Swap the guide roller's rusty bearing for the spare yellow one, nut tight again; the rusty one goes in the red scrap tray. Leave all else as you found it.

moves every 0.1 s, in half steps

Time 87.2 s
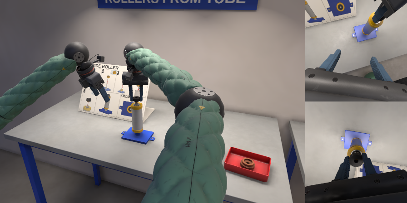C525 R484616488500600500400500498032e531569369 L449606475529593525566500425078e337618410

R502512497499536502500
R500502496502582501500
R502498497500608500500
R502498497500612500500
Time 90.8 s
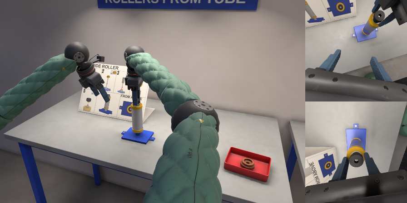C525 R484619489500600500496500400041e529577369 L449606475529593525566500425078e337618410

R500496496502388501500
R502496497500388500500
R500496496500390500500
R500494496502386501500
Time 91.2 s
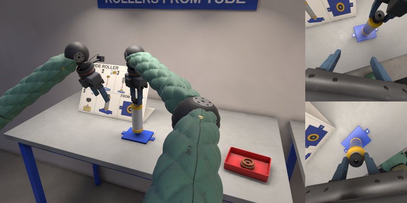C525 R484619489500600500571500430041e530575370 L449606475529593525566500425078e337618410

R500496496502388501500e467504507
R500496496503388499500
R499498494500388500500
R500494496500388500500
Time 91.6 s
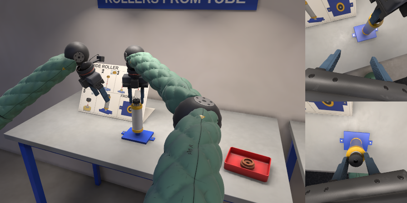C525 R484619489500600500600500505041e530574369 L449606475529593525566500425078e337618410

R500496496500386500500
R500496496502390501500
R500496496502388501500
R500496496502386501500
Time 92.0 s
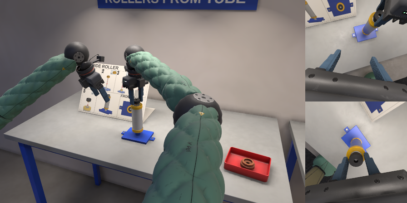C525 R484618489500600500564500577041e531572369 L449606475529593525566500425078e337618410

R500496496500386500500
R502494497500386500500
R500494496502386501500
R500496496502388501500
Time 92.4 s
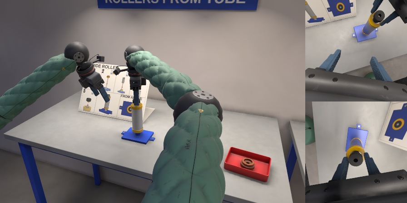C525 R484618489499600500485500599041e531571369 L449606475529593525566500425078e337618410

R502498494501388498500e462510511
R500498496501388498500
R500498496500388500500
R500494496500386500500
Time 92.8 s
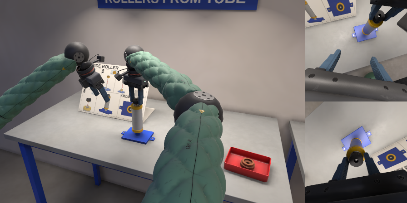C525 R484619489500600500417500555041e531571369 L449606475529593525566500425078e337617410

R500494496500388500500
R500496496500396500500
R500496496500434500500
R500496496
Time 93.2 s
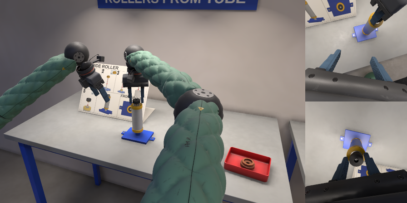C525 R484618489500600500401500489041e531570369 L449606475529593525566500425078e337617410

hold
hold
R500498496502512501486
R500498496502528501500
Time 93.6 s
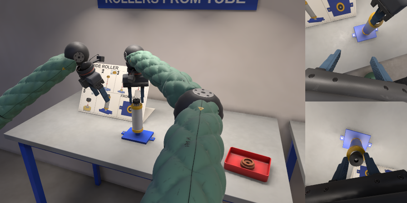C525 R484618489500600500400500490041e531570369 L449606475529593525566500425078e337617410

R500496496500562500500
R500496496500596500500
R502496497500612500500
R502496497499612502500
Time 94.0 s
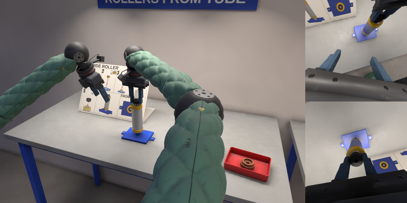C525 R484618489500600500413500549033e531570369 L449606475529593525566500425078e337617410

R502496497500612500500
R502496497500612500500
R502496497500614500500
R502496497500612500500e461516508
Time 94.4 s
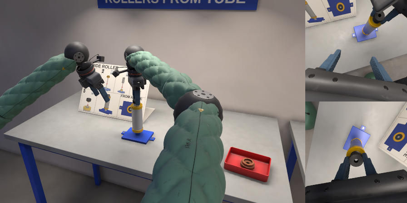C525 R484618489499600500478500598033e531571369 L449606475529593525566500425078e337617410

R502496497500612500500
R500496496500612500500
R500496496500610500500
R502496497500614500500
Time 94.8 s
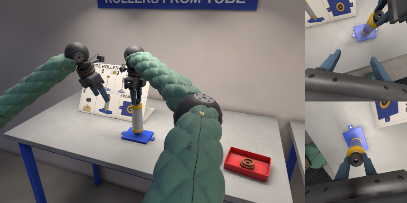C525 R484618489500600500557500582033e531573369 L449606475529593525566500425078e336617409

R502496497500616500500
R502496497500612500500
R502496497499612502500
R502496497499614502500
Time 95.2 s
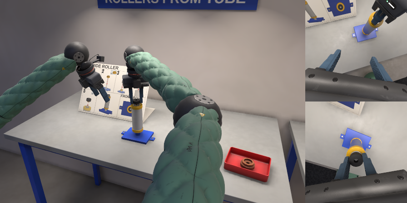C525 R484619489500600500599500512033e531574369 L449606475529593525566500425078e336617409

R502496497500612500500
R502496497500614500500
R502496497500612500500
R502496497500612500500e461512508
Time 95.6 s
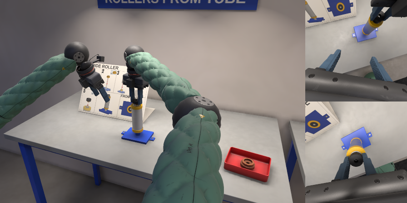C525 R484619489500600500576500435033e530575369 L449606475529593525566500425078e336617409

R502496497500614500500
R502496497500614500500
R500496496500612500500
R500496496500612500500
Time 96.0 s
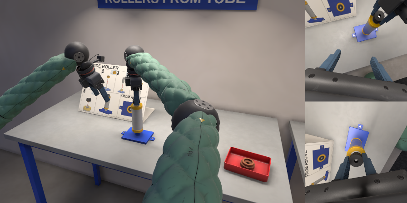C525 R484619489500600500502500400032e530577369 L449606475529593525566500425078e337617410

R500496496500612500500
R500496496500602500500
R502496497499564502500
R502496497499524502500
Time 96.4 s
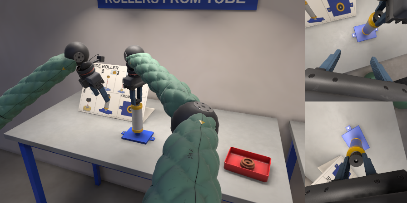C525 R484619488500600500438500422032e529578369 L449606475529593525566500425078e337617410

hold
R502496497500500500500
hold
R502496497500496500510
R502496497500488500509
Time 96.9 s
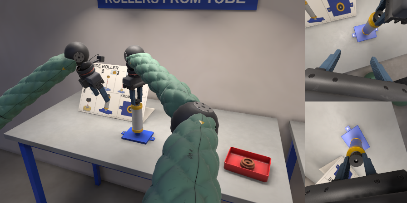C525 R484619488500600500436500423032e529578369 L449606475529593525566500425078e337617410

R500496496500472500500
R500496496500436500500
R500496496500404500500e463496509
R500494496502392501500
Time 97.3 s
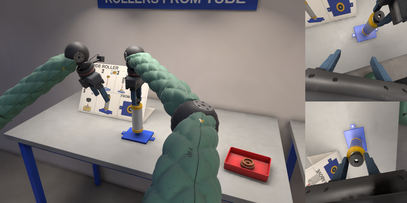C525 R484619489500600500475500403041e529577369 L449606475529593525566500425078e337617410

R500496496502388501500
R503496495500386500500
R500496496500388500500
R499496494502386501500
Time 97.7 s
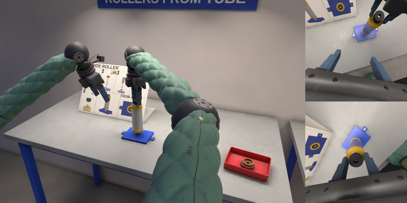C525 R484619489500600500554500416041e529576369 L449606475529593525566500425078e337617410

R500496496502386501500
R500496496503388499500
R500494496503390499500
R500494496500388500500
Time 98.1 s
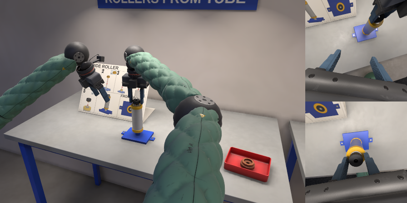C525 R484618489500600501599500485041e531574369 L449606475529593525566500425078e337617410

R500496496500390500500
R499498494500388500500e464502508
R500498496500388500500
R500498496500388500500
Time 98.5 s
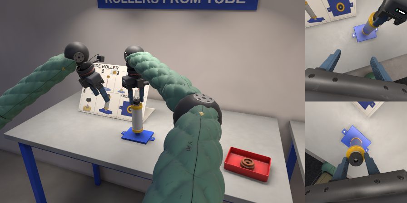C525 R484619488500600500578500562041e530573369 L449606475529593525566500425078e337617410

R500496496502386501500
R500494496502388501500
R502494497500386500500
R500496496500388500500
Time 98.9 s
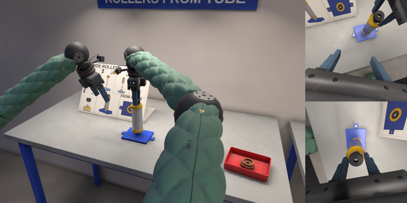C525 R484619489500600500505500600041e531571369 L449606475529593525566500425078e337617410

R500496496500388500500
R500496496502388501500
R500496496502388501500e466510509
R500498496500390500500
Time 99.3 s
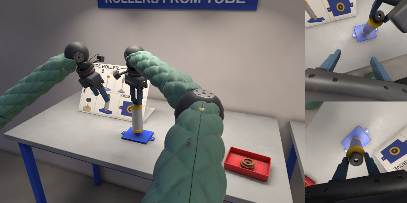C525 R484618489499600500430499571041e531570369 L449606475529593525566500425078e337617410

R500498496500388500500
R500496496500388500500
R500496496500394500500
R500496496502432501500
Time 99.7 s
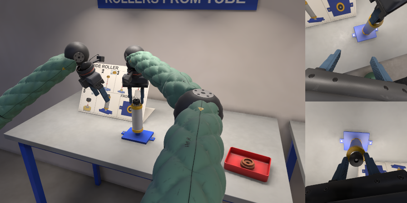C525 R484619489500600500400500498041e531570369 L449606475529593525566500425078e337617410

R500496496502476501500
hold
hold
R502496497500512500486
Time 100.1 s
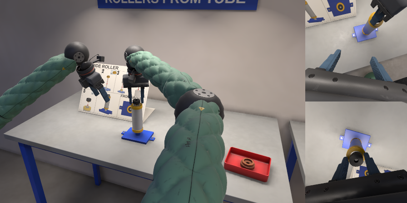C525 R484619489499600500401499487041e531570369 L449606475529593525566500425078e337617410

R500496496500530500500
R502496494500562500500
R502496494500594500500
R502496494500610500500
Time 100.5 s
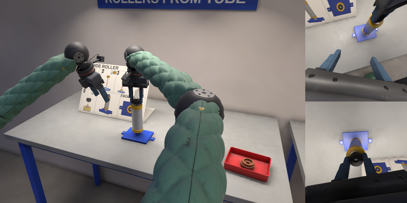C525 R484619489499600500404499529033e531570369 L448606475529593525566500425078e336617410

R502496494500614500500
R502496494498612499500
R502496494497614501500e459512509
R500496496499612502500
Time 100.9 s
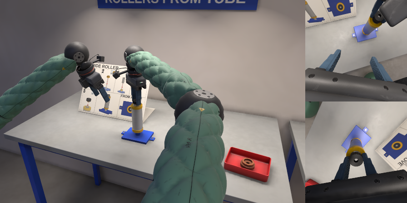C525 R484619489500600500458500591033e531571369 L449606475529593525566500425078e337617410

R500496496500612500500
R500496496500610500500
R500496496500612500500
R500496496500612500500e459514512
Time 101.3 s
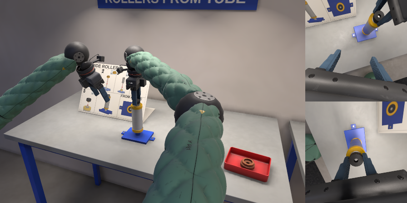C525 R484619489500600500539500592033e531571369 L449606475529593525566500425078e337618410

R500496496499614502500
R500496496499612502500
R502496497499614502500
R502496497500612500500
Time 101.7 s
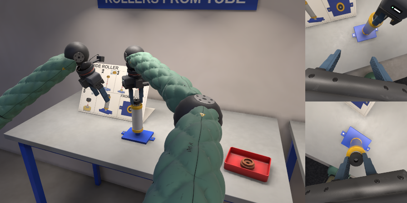C525 R484619488500600500595500532033e531573369 L449606475529593525566500425078e337617410

R502496497500612500500
R502496497499612502500
R502496497499612502500
R502496497500612500500
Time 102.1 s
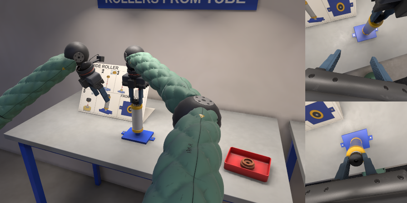C525 R483619488500600500588500452033e530574369 L448606475529593525566500425078e337617410

R502496497500614500500e462512507
R502496497500614500500
R502496497500614500500
R502496497500612500500
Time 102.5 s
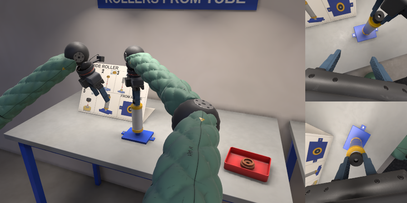C525 R483619489500600500522500402033e530577369 L449606475529593525566500425078e337617410

R503496495500610500500
R503496495500614500500
R503496495499606502500
R503496495500568500500
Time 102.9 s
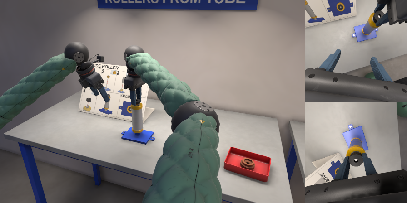C525 R483619489500600501445500416033e530578369 L448606475529593525566500425078e337617410

hold
hold
hold
R502496494500500500500
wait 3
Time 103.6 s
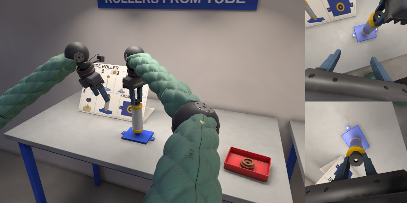C525 R483619489499600501436500423033e530578369 L449606475529593525566500425078e337617410

R502496494498488499510
R503496495498470499508
R503496495500436500500
R503496495500404500500
